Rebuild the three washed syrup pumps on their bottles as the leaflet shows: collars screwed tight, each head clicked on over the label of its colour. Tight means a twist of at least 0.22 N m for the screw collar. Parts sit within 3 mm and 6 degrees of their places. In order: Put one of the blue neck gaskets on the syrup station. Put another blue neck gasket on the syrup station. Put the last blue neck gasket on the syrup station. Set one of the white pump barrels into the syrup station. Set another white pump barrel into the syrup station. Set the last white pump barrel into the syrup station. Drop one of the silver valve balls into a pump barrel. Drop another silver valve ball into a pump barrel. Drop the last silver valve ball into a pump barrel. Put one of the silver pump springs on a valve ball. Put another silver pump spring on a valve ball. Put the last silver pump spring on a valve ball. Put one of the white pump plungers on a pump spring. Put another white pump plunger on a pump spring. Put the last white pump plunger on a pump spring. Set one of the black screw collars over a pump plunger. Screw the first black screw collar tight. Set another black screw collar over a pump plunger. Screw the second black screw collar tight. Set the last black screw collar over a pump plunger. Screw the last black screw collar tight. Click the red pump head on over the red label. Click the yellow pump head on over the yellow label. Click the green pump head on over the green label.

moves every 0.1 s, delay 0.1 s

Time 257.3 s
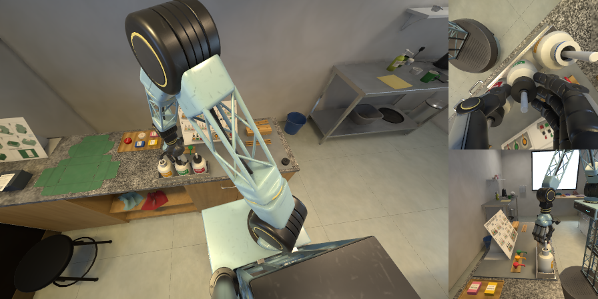C555 R436692368499600500430500571046t500465676i530528677m500535678r470529677e483528322

R500500500501555500500
R500500500500555499500
R500500501500554499500
R501501501500553500500
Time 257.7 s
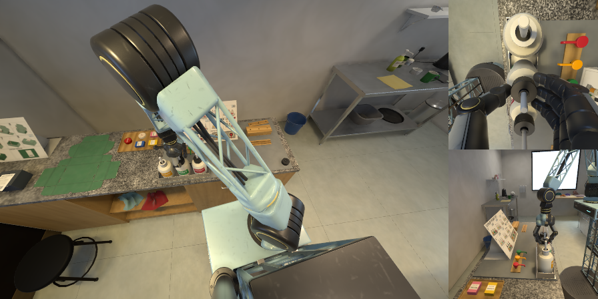C555 R436693368499600500503500600046t500465676i530528677m500535678r470529677e475530312

R501500501500553500500
R501500501500553500500
R501501501500553499500
R501500500500553499500
